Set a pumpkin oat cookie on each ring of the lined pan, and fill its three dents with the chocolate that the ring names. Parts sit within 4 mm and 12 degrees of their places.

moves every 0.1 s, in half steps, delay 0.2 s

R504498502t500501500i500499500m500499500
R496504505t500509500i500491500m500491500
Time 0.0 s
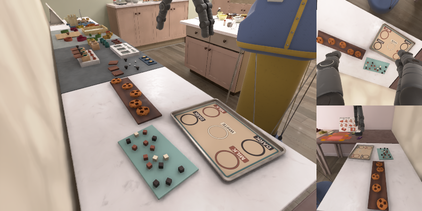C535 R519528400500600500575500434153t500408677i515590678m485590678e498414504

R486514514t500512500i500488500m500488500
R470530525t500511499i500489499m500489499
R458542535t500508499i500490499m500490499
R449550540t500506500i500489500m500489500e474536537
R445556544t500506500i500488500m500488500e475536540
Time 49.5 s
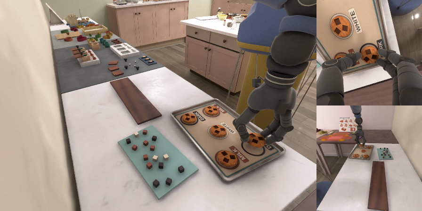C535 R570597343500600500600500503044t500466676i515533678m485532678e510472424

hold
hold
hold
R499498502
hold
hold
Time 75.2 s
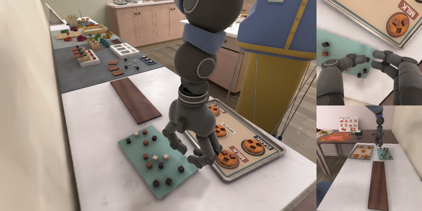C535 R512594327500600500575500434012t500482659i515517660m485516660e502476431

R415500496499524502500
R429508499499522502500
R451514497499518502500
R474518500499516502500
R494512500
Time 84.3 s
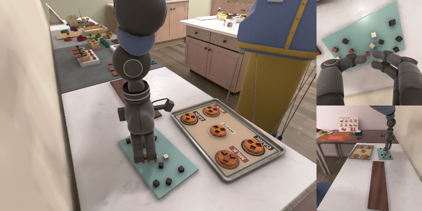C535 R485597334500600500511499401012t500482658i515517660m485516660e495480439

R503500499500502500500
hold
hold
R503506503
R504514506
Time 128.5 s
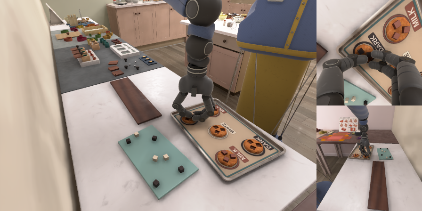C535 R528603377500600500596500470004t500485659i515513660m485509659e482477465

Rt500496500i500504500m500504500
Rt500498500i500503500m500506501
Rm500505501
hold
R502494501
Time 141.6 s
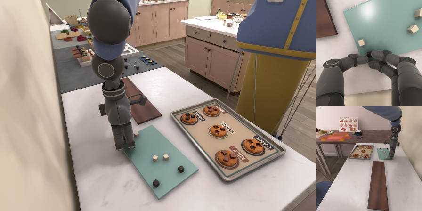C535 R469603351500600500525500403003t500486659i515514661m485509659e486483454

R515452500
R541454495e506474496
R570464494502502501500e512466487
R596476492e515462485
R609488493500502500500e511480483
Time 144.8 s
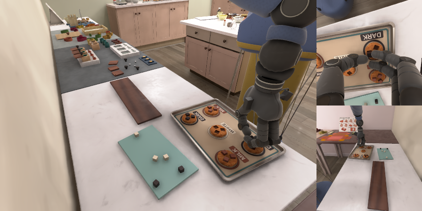C535 R566600345500600500518500402003t500486659i515514660m485509659e507475426

R503506499
R503504499
hold
R502500501
hold
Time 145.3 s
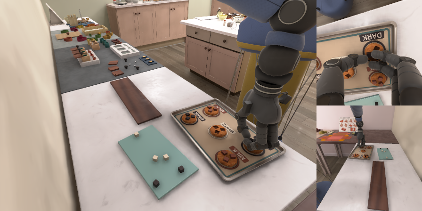C535 R566603345500600500518500402003t500486659i515514660m485509659e507476426

hold
hold
Rt500501499i500498499
Rt500499500i500501500
Rt500498500i500502500m500502500
Rt500497500i500503500m500504500
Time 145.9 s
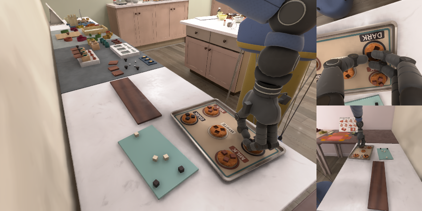C535 R566603345500600500518500402004t500486659i515514660m485509659e507476426

Rt500496500m500507501
Ri500501500
Rt500499500
Rt500500499
R502490501
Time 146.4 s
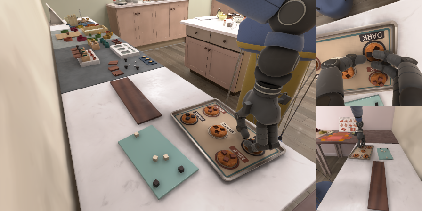C535 R566603345500600500518500402013t500481659i515517660m485516660e507476426

R502482501
R496470498e500480504
R487462495500498500500
R465464486500496500500
R441474476500494500500
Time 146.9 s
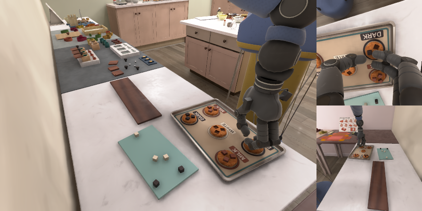C535 R565598345500600500518500402012t500482659i515517660m485516660e507472427

R422484468500494500500
R414492467499494502500e494494508
R414498467499494502500e498494504
R414498467499494502500
R414498467500494500500
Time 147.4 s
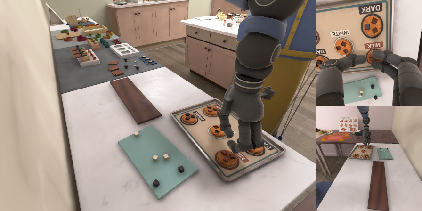C535 R545594337500600500524500403012t500482659i515517660m485516660e505469430

R412498466499494502500
R412498466499494502500e506506492
R414498467499494502500e510506487
R420500469499494502500e511510485
R429506473499494502500e511516483
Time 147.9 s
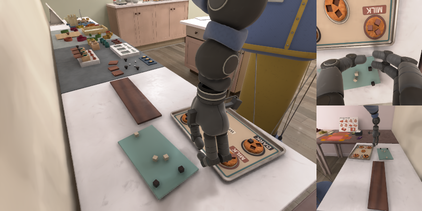C535 R522594328500600500529500404012t500482659i515517660m485516660e505470429

R448512479499494502500e511516483
R470518488
R487514495499498502500
hold
hold
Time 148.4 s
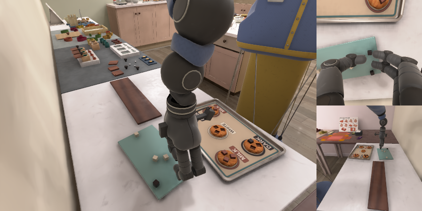C535 R509598323500600501533500406012t500482659i515517660m485516660e507473426

R504498500
R503508499499504502500
R503518499499508502500
R502520501
R504514502
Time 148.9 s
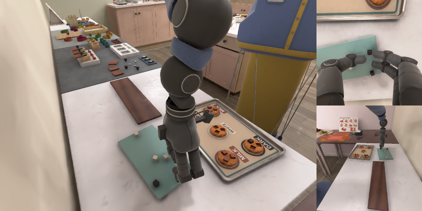C535 R509600323499600500530500405012t500482659i515517660m485516660e507475425

R502508501500502500500
R502504501
R502502501
hold
Rt500504500i500496500m500496500
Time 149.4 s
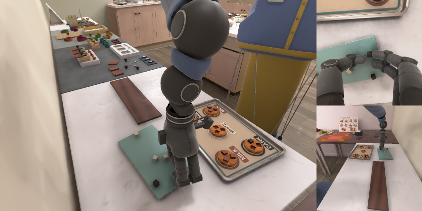C535 R509603323500600500529500404012t500482659i515517660m485516660e507477425

Rt500505500i500495500m500495500
Rt500505500i500495500m500495500
Rt500504500i500495500m500495500
Rt500499500i500499499m500495500
Rt500501498i500497498m500500499
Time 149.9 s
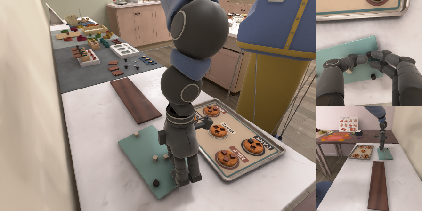C535 R509603323500600500529500404004t500485659i515514661m485511660e507477425

Rt500503497i500496497m500500498
Ri500497498
Rt500504498i500496498
Rm500499500
hold
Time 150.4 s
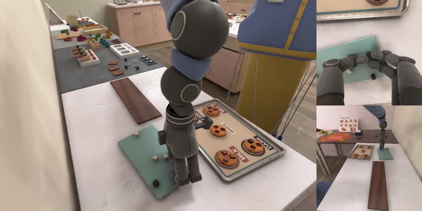C535 R509603323500600500529500404004t500485659i515513661m485509658e507477425

hold
R503488499
R504476500500498500500
R506460500500496500500
R513452505500492500500
R540456512500488500500
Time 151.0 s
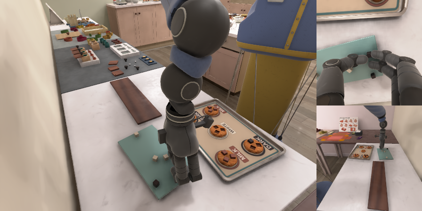C535 R509600323500600500530500404003t500485659i515514661m485508659e507475426

R569466517500486500500e501472507
R589478521500484500500e506474500
R596490524502482501500
R600496526503482499500
R600498524501482498500
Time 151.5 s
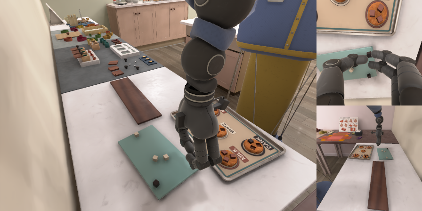C535 R524592327499600499541500409003t500485659i515514661m485508658e507467428

R598498525501484498500
R600498526501484498500e514494486
R600500526500482500500
R598502525500482500500
R585510520501484498500
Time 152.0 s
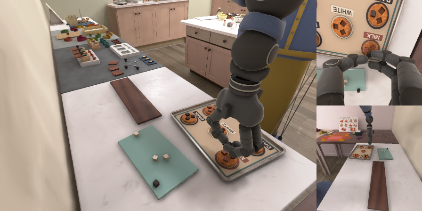C535 R549592333500600500554500416003t500485659i515514661m485508659e510464426

R567520515501484498500
R543526511501486498500
R521526507500488500500e507512488
R507514503
hold
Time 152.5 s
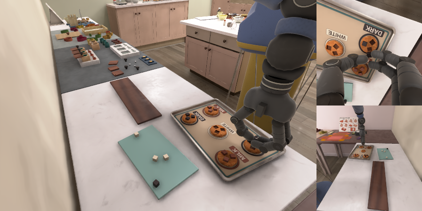C535 R566596338500600500565500424003t500485659i515514661m485508659e513467422

hold
hold
R503500499
R502504501500502500500
R500508500500504500500
R500508500500504500500
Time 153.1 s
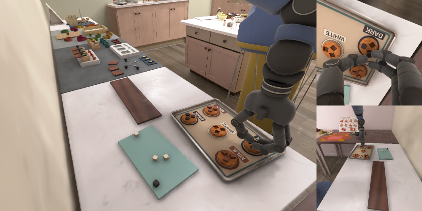C535 R566598338500600499567500426003t500485659i515514661m485508659e513467421

R502508501
R504510502
R504510502
R503508499
R503504499
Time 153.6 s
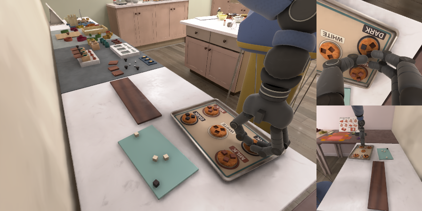C535 R566602338500600500565500424003t500485659i515514661m485508659e513470421

R502502501500498500500
R502500501
hold
hold
Rt500502499i500496498
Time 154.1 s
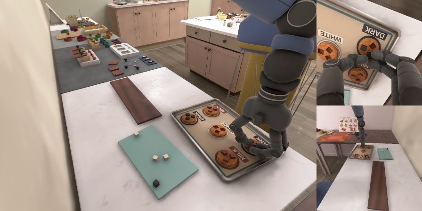C535 R566603338500600500566500425003t500485659i515514661m485508659e513470421

Rt500501500i500499500
Rt500499500i500501500m500501500
Rt500497500i500503500m500503500
Rt500496500i500504500m500504500
Ri500503500m500506501
Rt500499500m500505501
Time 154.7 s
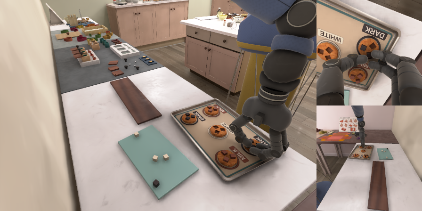C535 R566603338500600500566500425005t500484659i515514661m485509659e513470421

Ri500500499m500504501
R502496501
R502488501
R500476500500498500500
R493464497500492500500
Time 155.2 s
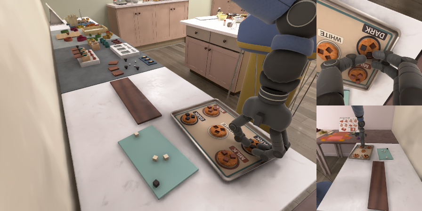C535 R566603338500600500566500425012t500482659i515517660m485516660e513470421

R480460492500484500500
R461468484500474500500e504470506
R447480481502466501500
R440490478500462500500
R438494477499462502500
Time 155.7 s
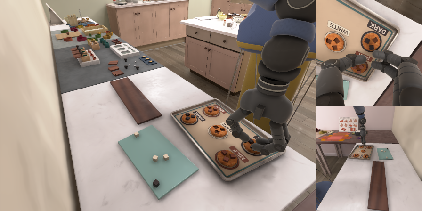C535 R560595336500600500576500435012t500482659i515517660m485516660e513463423

R436496478499464502500
R440496478499464502500
R440498478500464500500e506494496
R437498479500462500500e509492493
R438496477499462502500
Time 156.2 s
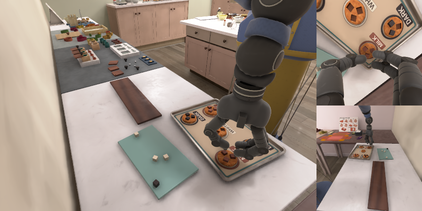C535 R543594330500600500593500464012t500482659i515517660m485516660e513460424

R438498477499462502500
R440498478499464502500
R438498477497464501500e496524494
R437496479497462501500e496526494
R437498479499462502500e497534490
